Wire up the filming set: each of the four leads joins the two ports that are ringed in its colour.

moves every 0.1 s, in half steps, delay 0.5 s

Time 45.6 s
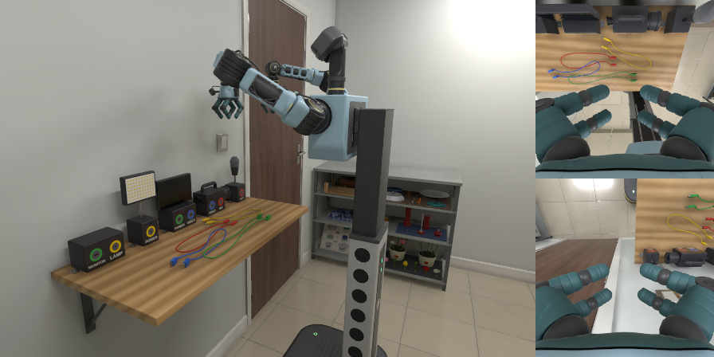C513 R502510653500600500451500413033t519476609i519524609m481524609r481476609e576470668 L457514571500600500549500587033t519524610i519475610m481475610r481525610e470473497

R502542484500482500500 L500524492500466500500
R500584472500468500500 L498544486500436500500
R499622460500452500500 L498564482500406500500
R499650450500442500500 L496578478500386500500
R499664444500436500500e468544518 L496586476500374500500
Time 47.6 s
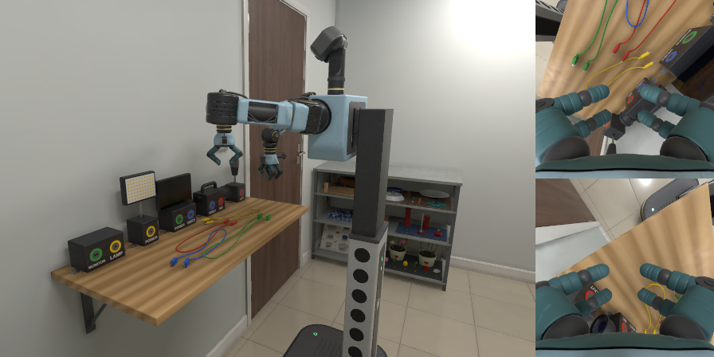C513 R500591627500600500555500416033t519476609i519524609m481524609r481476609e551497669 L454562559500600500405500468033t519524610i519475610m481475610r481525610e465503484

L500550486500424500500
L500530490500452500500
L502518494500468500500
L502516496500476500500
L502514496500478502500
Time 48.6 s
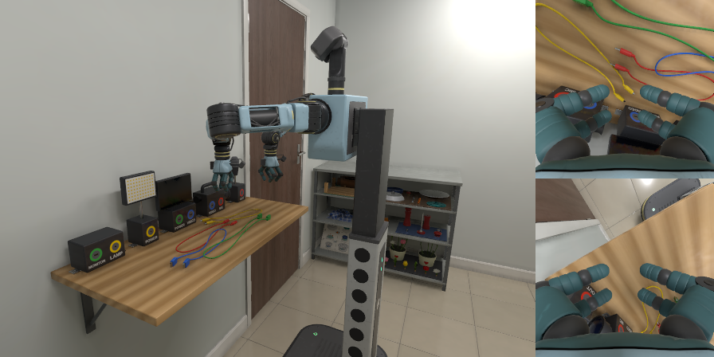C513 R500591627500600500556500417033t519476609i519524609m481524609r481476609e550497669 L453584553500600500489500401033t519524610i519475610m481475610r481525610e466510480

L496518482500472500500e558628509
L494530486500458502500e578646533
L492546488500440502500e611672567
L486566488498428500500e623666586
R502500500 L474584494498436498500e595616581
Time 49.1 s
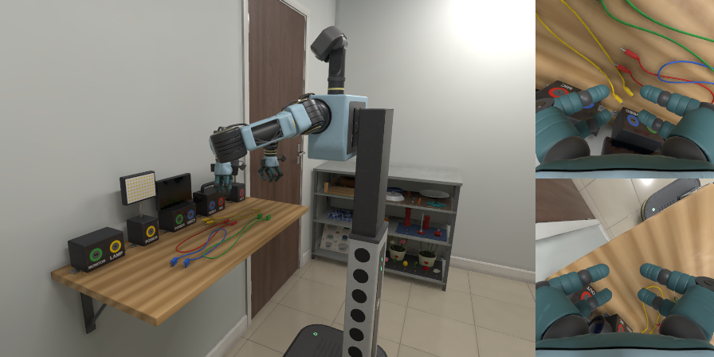C513 R500591627500600500555500417033t519476609i519524609m481524609r481476609e550497669 L453586554500600500501500400033t519524610i519475610m481475610r481525610e472533480

L464588504496456498500
L460576513
L464556518
L478532514
hold
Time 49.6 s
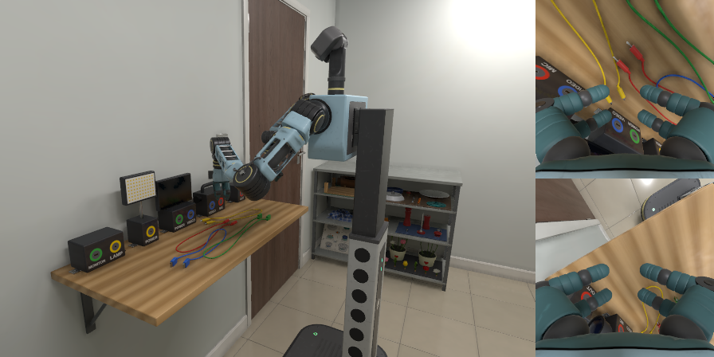C513 R500591627500600500556500417033t519476609i519524609m481524609r481476609e550497669 L449595553500600501536501407033t519524610i519475610m481475610r481525610e489561490

hold
hold
hold
hold
hold
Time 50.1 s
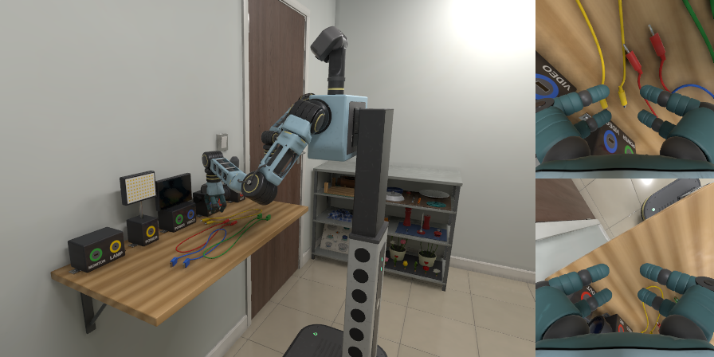C513 R500592627500600500556500417033t519476609i519524609m481524609r481476609e550497669 L443606555501600500545499411033t519524610i519475610m481475610r481525610e491564497

L500510500500496502500t500497499i500503499m500503499r500497499
L500522502500494502500t500496499i500504499m500504499r500496499
L498540502500490502500t500495500i500504500m500504500r500496500
L498552502502490502500t500498499i500503499m500503499r500497499
L500556502t500493496i500511494m500511494r500489494
L500550500t500497499i500504498m500504498r500496498
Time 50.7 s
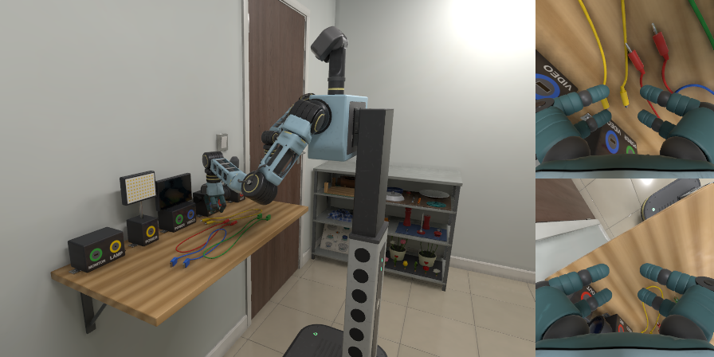C513 R500591627500600500556500417033t519476609i519524609m481524609r481476609e550497669 L443607555500600500545500411032t519524610i519476610m481476610r481524610e491564497

L502538500500498500500t500494497i500509495m500509495r500491495
L502524500t500503502i500496503m500496503r500503503
Lt500503502i500496503m500496503r500504503
hold
hold
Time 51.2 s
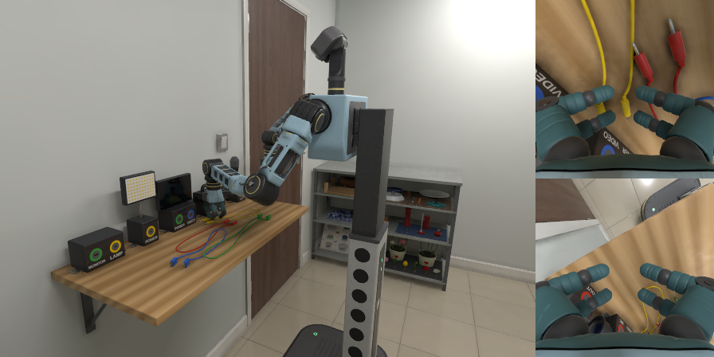C513 R500591627500600500556500417033t519476609i519524609m481524609r481476609e550497669 L442616556499600500550501413016t519516607i519485606m481485606r481516606e493566498

L502500498
Lt500501501i500499501r500501501
hold
Lt500496501i500504501m500504501r500496501
hold
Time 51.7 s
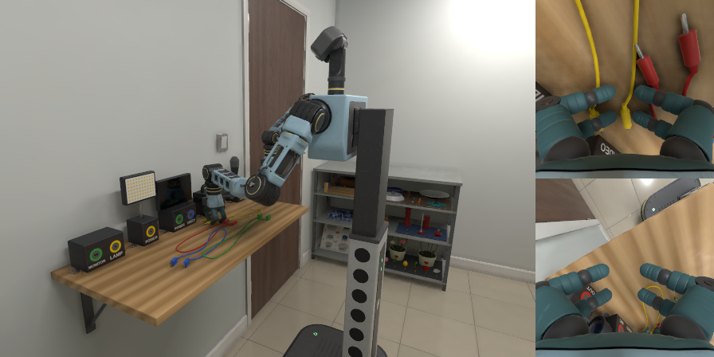C513 R500591627500600500556500417033t519476609i519524609m481524609r481476609e550497669 L442619556500600500550500414020t519518608i519482608m481482608r481518608e493566498

L502502500t500495500i500505500m500505500r500495500
Lt500495500i500505500m500505500r500495500
Lt500495500i500505500m500505500r500495500
Lt500495500i500505500m500505500r500495500
L502502498t500495500i500505500m500499500r500501500
Lt500495500i500505500r500501500
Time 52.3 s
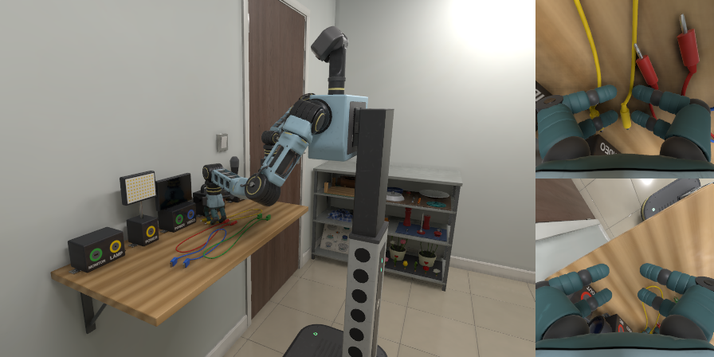C513 R500591627500600500556500417033t519476609i519524609m481524609r481476609e550497669 L443619556500600500550500414013t519514609i519485609m481485609r481515609e493566498

Lt500495500i500505500m500499500
Lt500495500i500505500
Lt500495500i500505500
Lt500495500
Lt500499499i500501499
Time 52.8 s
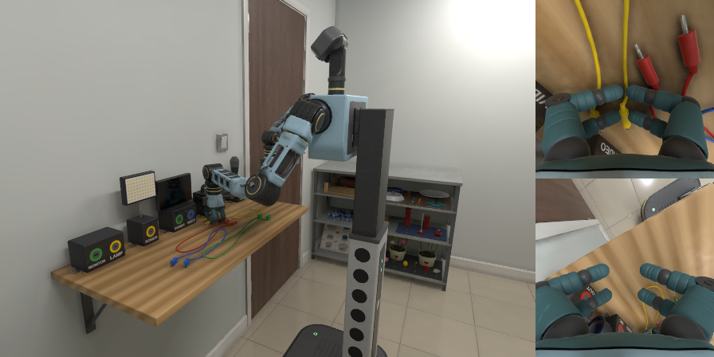C513 R500591627500600500556500417033t519476609i519524609m481524609r481476609e550497669 L443619556499600500550500414000t519507609i519492609m481487609r481512609e493566498

Lt500497497i500505496m500504498r500496498
Lt500495496i500508494m500508496r500493496
Lt500494495i500510493m500509494r500491494
Lr500492495
hold
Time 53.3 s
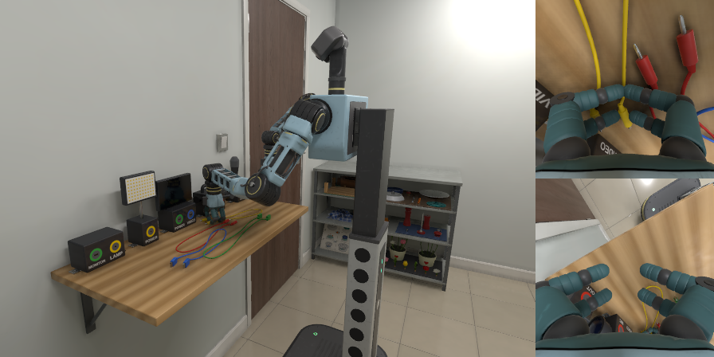C513 R500591627500600500556500417033t519476609i519524609m481524609r481476609e550497669 L443618556500600500550501414000t519505611i519493611m481486609r481513609e493566498

hold
hold
hold
hold
Lt500489491i500516487m500514489r500486489
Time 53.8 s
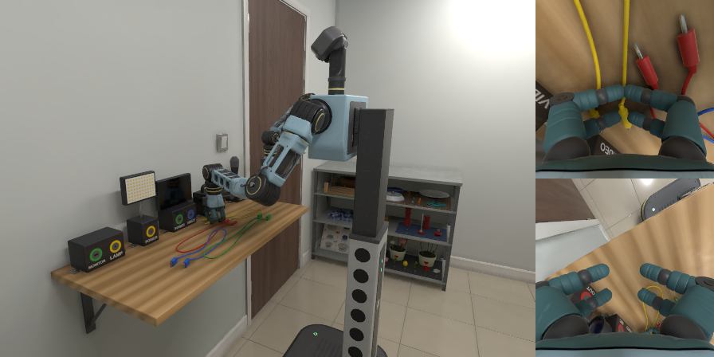C513 R500591627500600500556500417033t519476609i519524609m481524609r481476609e550497669 L443619556500600500550500414000t519505609i519493609m481489608r481511608e493566498

L500500500t500484484i500523476m500521479r500479479
L502488500t500482480i500525469m500524473r500476473
L504472498500502500500t500483482i500524472m500522477r500479477
L514452494500506500500t500484483i500523474m500520480r500480480
L530436490500514500500t500483483i500523473m500521479r500480479
L560422483500528500500t500483482m500521478r500480478
L586416477500546500500i500524472
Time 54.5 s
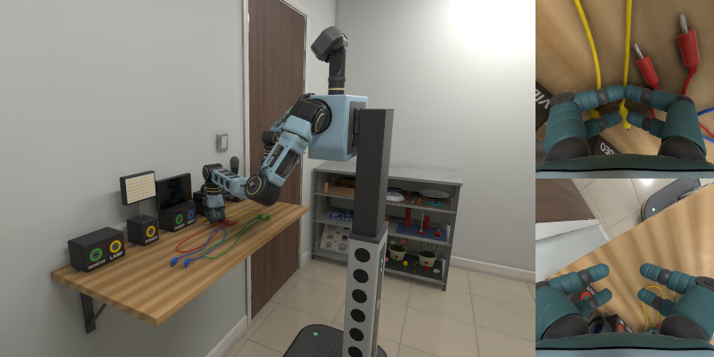C513 R500591627500600500556500417033t519476609i519524609m481524609r481476609e550497669 L443618556500600500550500414000t519505609i519494609m481490607r481509607e493566498

L596424483498566500500i500524471m500521477r500479477
L592438495498584500500t500482481m500522476
L574456515498602498500i500524470r500479476e470470474
L556470531498612498500t500482480i500524469m500522475r500478475e444454481
L542480533498606498500e440454493
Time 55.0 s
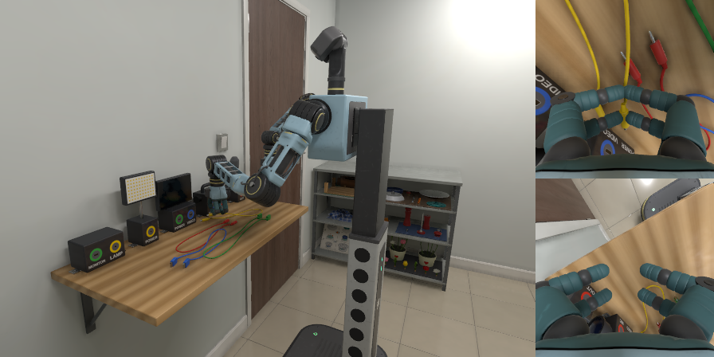C513 R500591627500600500556500417033t519476609i519524609m481524609r481476609e550497669 L449607554499600501539501408000t519505609i519494609m481490607r481509607e494565492

L532484526498586498500e448458497
L522488516500558498500e466472500
Le480482502
hold
hold
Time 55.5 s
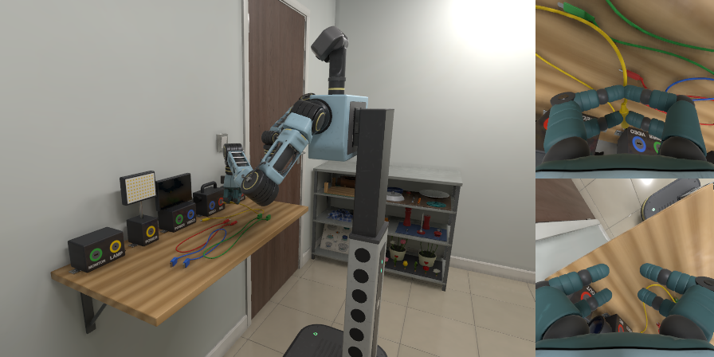C513 R500592627500600500556500417033t519476609i519524609m481524609r481476609e550497669 L463597556498600500476500403000t519505609i519494609m481491607r481508607e489559486

hold
hold
hold
hold
hold
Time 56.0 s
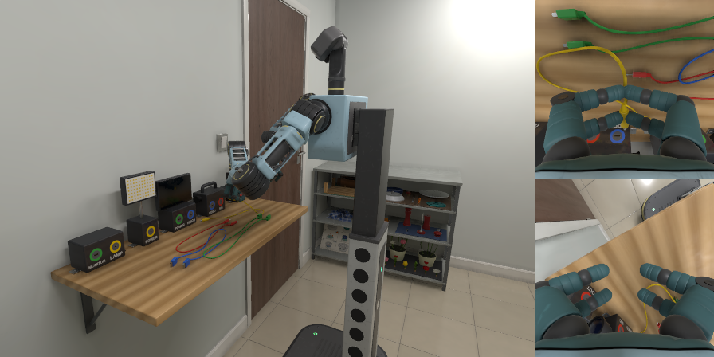C513 R500591627500600500556500417033t519476609i519524609m481524609r481476609e550497669 L466596559499600500453500412000t519505609i519494609m481491607r481508607e485556486

B500502500
B500508500
B500516500
R500498494502498500500 B500524500
B500531499
B500539499
B500545500
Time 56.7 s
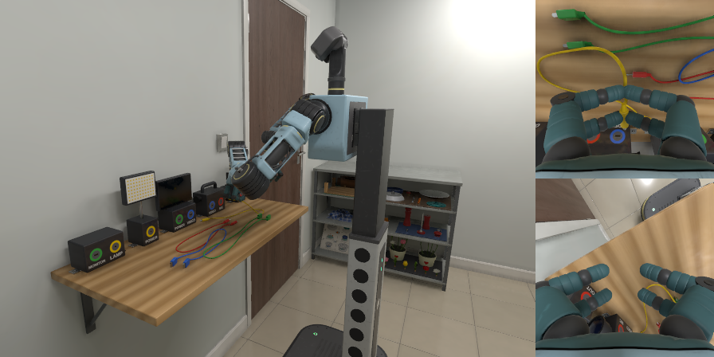C513 R499592626500600499556500417033t519476609i519524609m481524609r481476609e550497668 L465596558499600500453500412000t519505609i519494609m481491607r481508607e484556484

B500550500
B500555499
B500560499
L500500496 B500563499
B500564500
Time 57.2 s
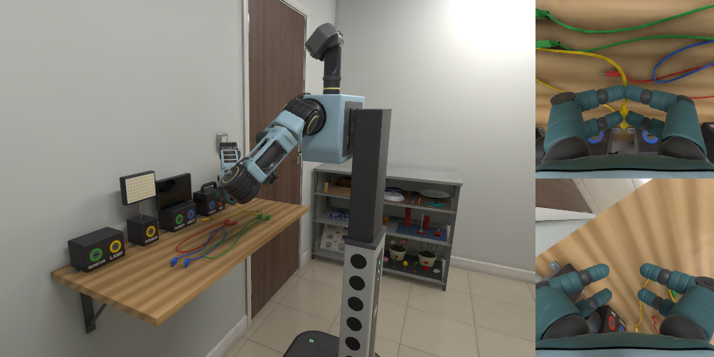C513 R491591610500600500556500417033t519476609i519524609m481524609r481476609e541497652 L456596542499600500452500412000t519505609i519494609m481491607r481508607e475555469

B500566500
B500567499
B500566499
B500564499
B500561499
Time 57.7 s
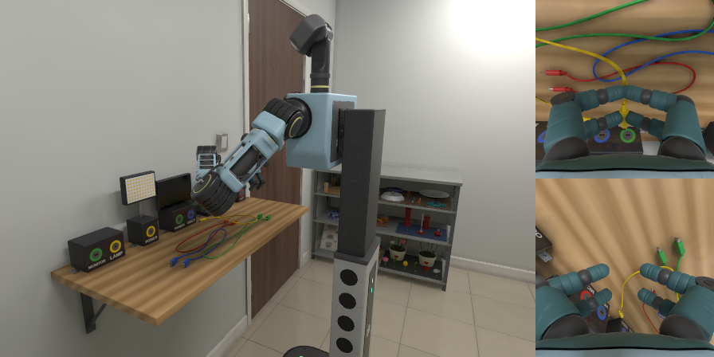C513 R475591582500600500556500417033t519476609i519524609m481524609r481476609e525497624 L440596514499600500452500412000t519505609i519494609m481491607r481508607e459556441

B500558499
B500554500
B500549500
B500543500
B500536499
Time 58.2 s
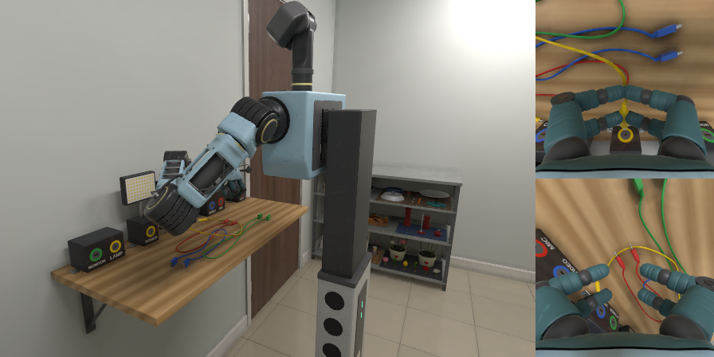C513 R458591551500600500556500417033t519476609i519524609m481524609r481476609e509497594 L423596483499600501452500412000t519505609i519494609m481491607r481508607e442556411

B500529499
B500521500
B500514500
hold
hold
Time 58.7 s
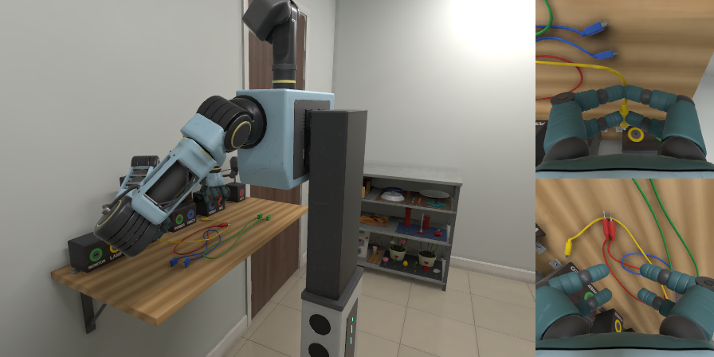C513 R445591529500600501556500417033t519476609i519524609m481524609r481476609e496497572 L410596461500600501452500412000t519504609i519494609m481491607r481508607e429556389

hold
hold
hold
hold
hold
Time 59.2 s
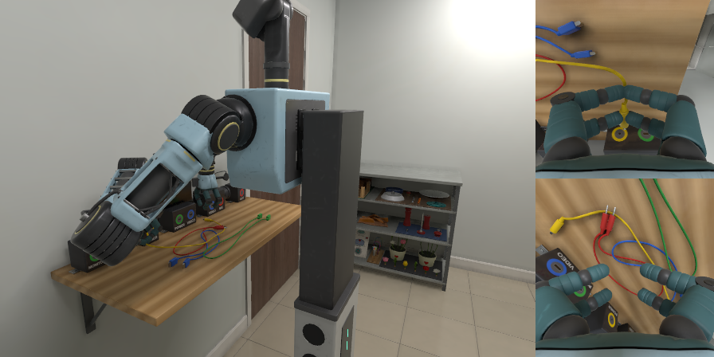C513 R442591524500600500555500417033t519476609i519524609m481524609r481476609e493497566 L407596456499600501452500412000t519504609i519494609m481491607r481508607e426556383

hold
hold
L498506504
L490516508
L480530516
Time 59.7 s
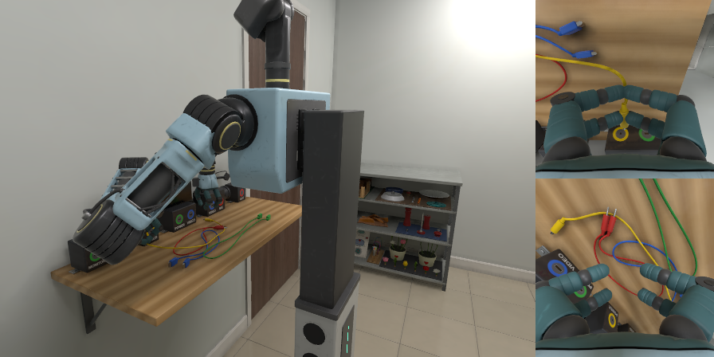C513 R442591524500600500555500417033t519476609i519524609m481524609r481476609e493497566 L407596456499600501452500412000t519504609i519494609m481491607r481508607e426556383

L472542522
L468550528500498500500
L466552528
L470544524
L478534518500500500500
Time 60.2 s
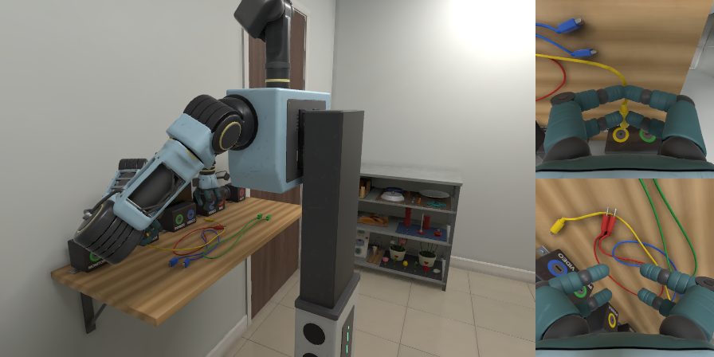C513 R443591524500600500555500417033t519476609i519524609m481524609r481476609e493497566 L406598458500600500452500412000t519504609i519494609m481491607r481508607e426556384

L488520512
hold
hold
hold
hold
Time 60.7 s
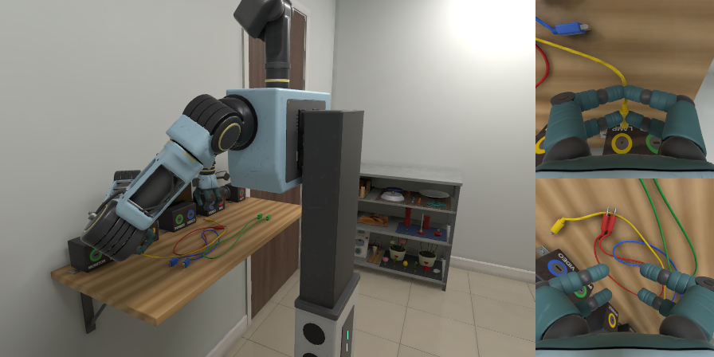C513 R442591524500600500555500417033t519476609i519524609m481524609r481476609e493497566 L400608462500600500452500412000t519504609i519494609m481491607r481508607e425558390

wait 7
L492500504
L484500510
L470498518
L462498526
L460498525
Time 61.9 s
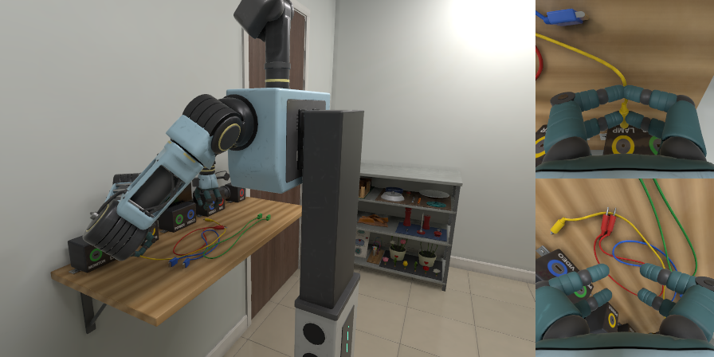C513 R443591524500600500555500417033t519476609i519524609m481524609r481476609e493497566 L399609463500600500452500412000t519504609i519494609m481491607r481508607e425558391

L464498522
L470498516
L478498512
L484498510
L486498506
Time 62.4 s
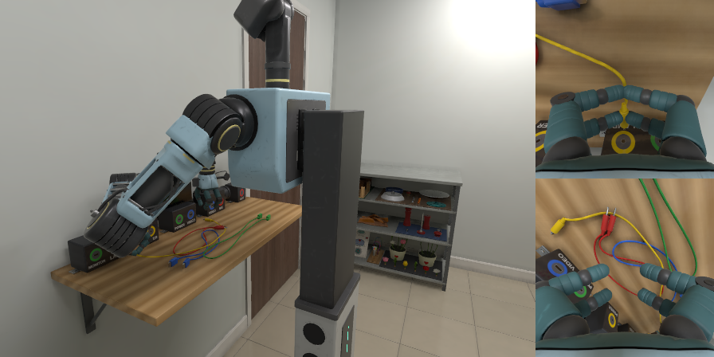C513 R443591524500600500555500417033t519476609i519524609m481524609r481476609e493497566 L394609466500600500452500412000t519504609i519494609m481491607r481508607e423557396

hold
hold
hold
hold
hold
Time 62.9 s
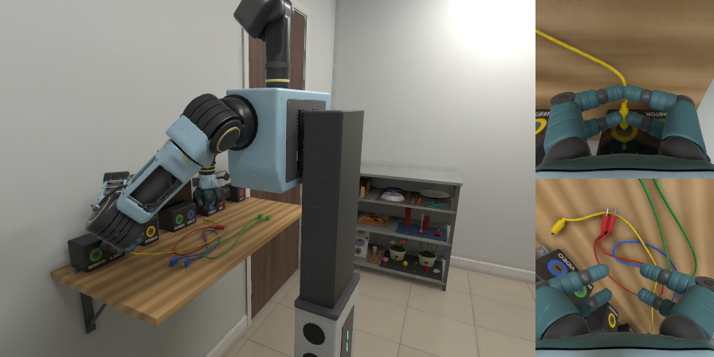C513 R443591524500600500555500417033t519476609i519524609m481524609r481476609e493497566 L389609469500600500452500412000t519504609i519494609m481491607r481508607e422556400

hold
L494500502500498500500
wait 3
L492500504
L490500504
L486500506
L482498510
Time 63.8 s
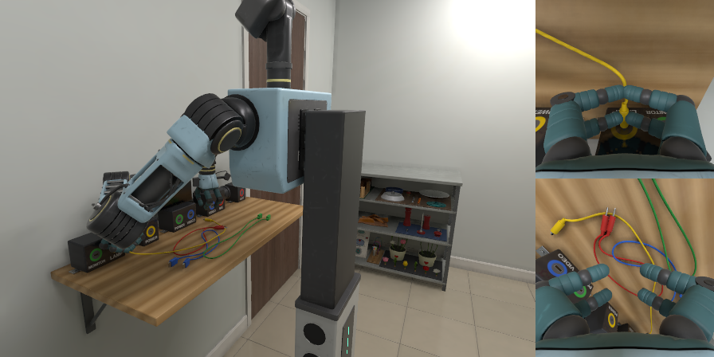C513 R443591524500600500555500417033t519476609i519524609m481524609r481476609e493497566 L389609469500600500453500412000t519504609i519494609m481491607r481508607e421556401

L480498510
L480500510
hold
L486500506
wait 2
R494512528500520500500 L490500504t500483481i500524470m500522476r500479476
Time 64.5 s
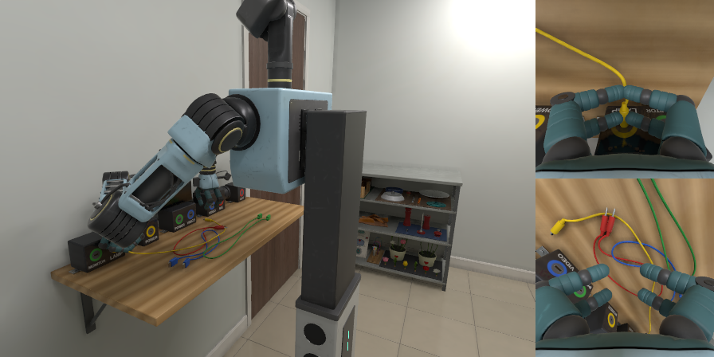C513 R443591524500600500555501417033t519476609i519524609m481524609r481476609e493497566 L387609470500600500453500412000t519504609i519494609m481491607r481508607e421556402

R491524558500544500500e528526520 L492500502t500490488i500517480m500516484r500485484
R489538602500576500500e542542529 L496500500t500506497i500499495m500500497r500501497
R488546632500602498500 L500500500t500517500i500483500m500486502r500515502
R490554644500610498500 Lt500519502i500480501m500484503r500517503
R494558634500604500500 Lt500516503m500482504r500518504
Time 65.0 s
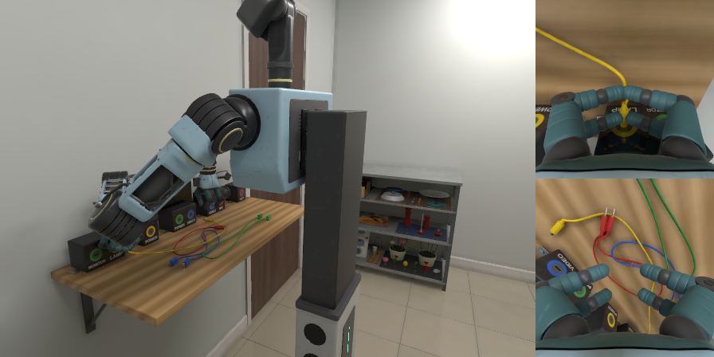C513 R443591524499600500554501416033t519476609i519524609m481524609r481476609e493497566 L387609470500600500452500412000t519504609i519494609m481491607r481508607e421556402

R501554606500584502500 L508498494500500500500t500507501i500491501m500492502r500508502
R503544576502562502500e518540506 L508496494
R503528546502538502500e510534504 L508490494
R502516524502520500500 L512482492
L526468484m500501500
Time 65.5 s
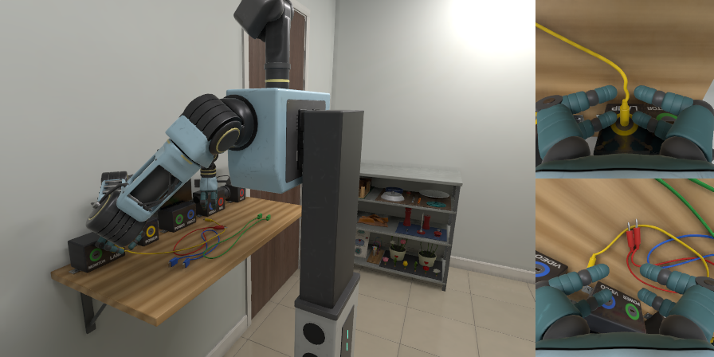C513 R440601548501600499496499400033t519476609i519524609m481524609r481476609e501505572 L386609471500600500453500412029t519523609i519478609m481477609r481523609e421556402

R500502502 L542454475500502500500
L563448459500512500500
L573450449500526500500
L557460443500556498500
L535472440498586498500
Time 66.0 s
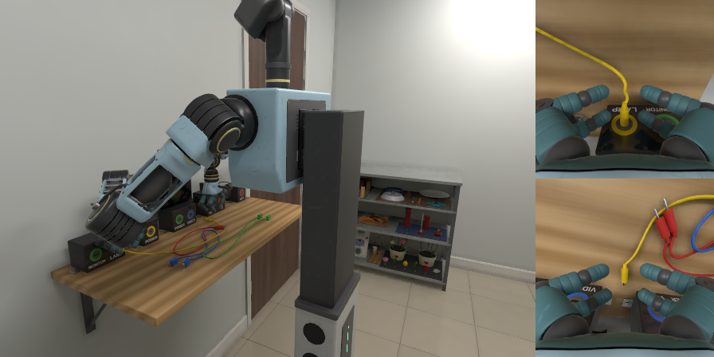C513 R441607558501600500468500405033t519476609i519524609m481524609r481476609e504511573 L389607469500600500453500412033t519525609i519475609m481475609r481525609e421556400

L513480440498610498500
L499484440498624498500
L495486440498628500500
L493486440500630500500
L493486442500630500500
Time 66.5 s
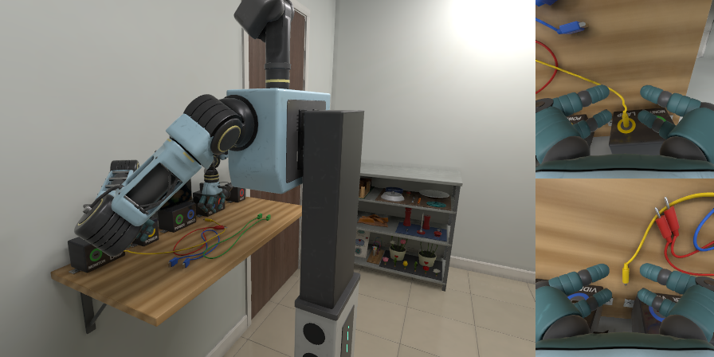C513 R441607558500600500468500405033t519476609i519524609m481524609r481476609e504511573 L399598460499600501433500426033t519525609i519475609m481476609r481525609e422554388

L493486442500630500500
L493486442498630500500
L493486442498630500500
L493486442498632500500
L493486444500628500500
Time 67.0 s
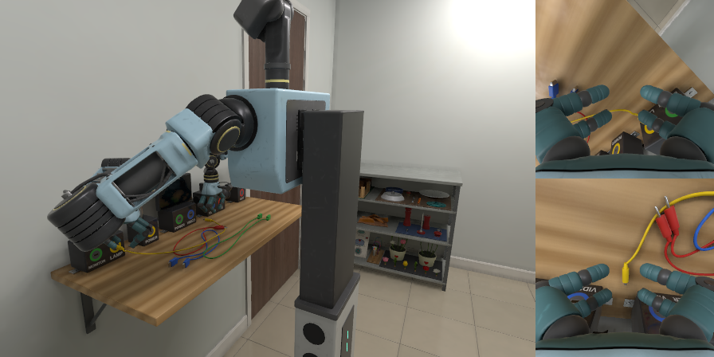C513 R440607558500600500468500405033t519476609i519524609m481524609r481476609e504511573 L398595449499600501400499502033t519525609i519475609m481476609r481525609e420544375

L495486452500610500500
L496490462500588500500
L498494476500556500500
L500496488500530500500
hold
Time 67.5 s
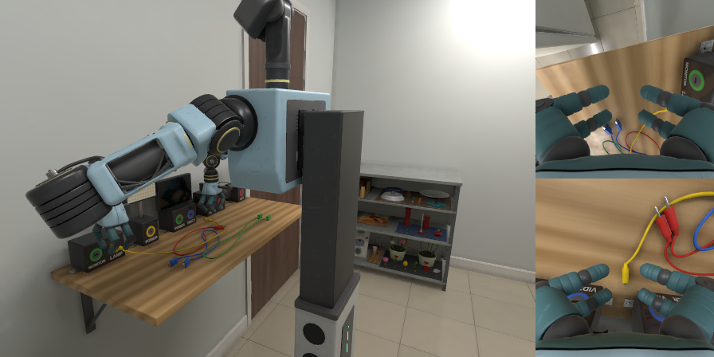C513 R440607558500600500468500405033t519476609i519524609m481524609r481476609e504511573 L396593438499600500438499578033t519525609i519475609m481476609r481525609e421534365

L502498498
hold
hold
R504508498500508500500t500497503i500503503m500503503r500497503
R504520494500514502500t500496503i500504503m500504503r500496503
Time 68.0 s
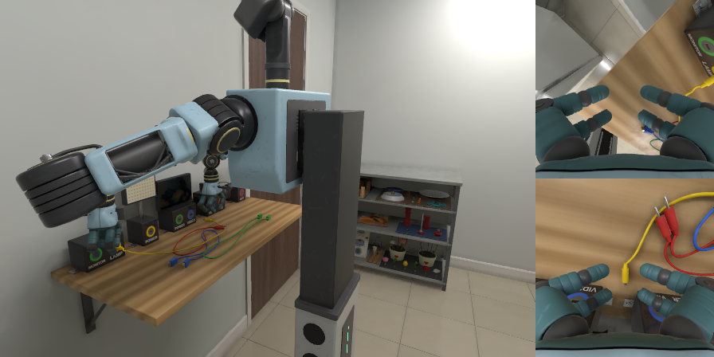C513 R440607558500600500468500405033t519476609i519524609m481524609r481476609e504511573 L395592433500600500473499596033t519525609i519475609m481476609r481525609e422529361

R506536492500520502500
R506548492500520502500
R506552494500516500500
R504546496
R502534498
R502522500
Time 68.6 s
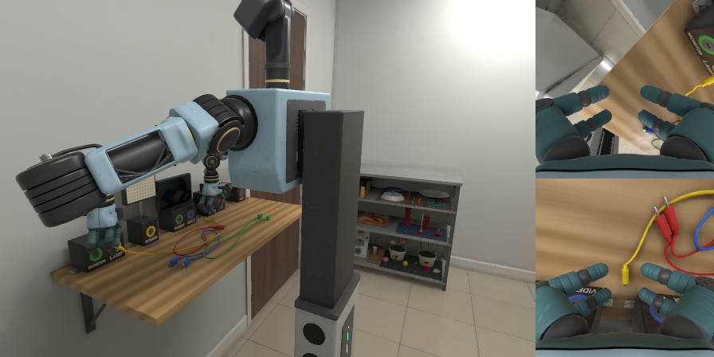C513 R441608557500600500464500407038t519473612i519527612m481527612r481473612e503512572 L395592433500600500473500596033t519525609i519475609m481476609r481525609e422529361

hold
hold
hold
hold
R502506500t500503498i500497498m500497498r500503498
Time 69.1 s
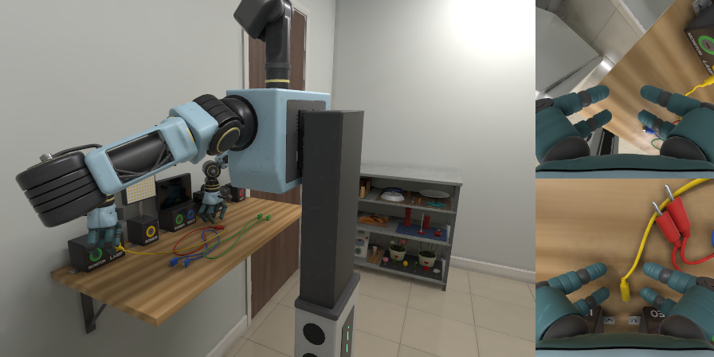C513 R441617557500600500456500410040t519472612i519528612m481528612r481472612e501517571 L395592433500600500473500596033t519525609i519475609m481476609r481525609e422529361

R502508500
Rt500503498i500497498m500497498r500503498
Rt500503498i500497498m500497498r500503498
Rt500503499i500496499m500496499r500504499
Rt500504500i500496500m500496500r500504500
R504502500t500505500i500495500m500495500r500505500
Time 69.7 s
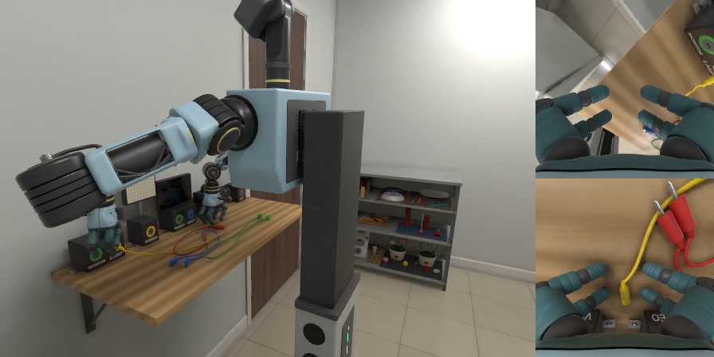C513 R441618557500600500456500410037t519473611i519527611m481527611r481473611e501517571 L395592433500600500473499596033t519525609i519475609m481476609r481525609e422529361

Rt500505500i500495500m500495500r500505500
Rt500505500i500495500m500495500r500505500
Rt500505500i500495500m500495500r500505500
Rt500505500i500495500m500495500r500505500
Rt500505500i500495500m500495500r500505500
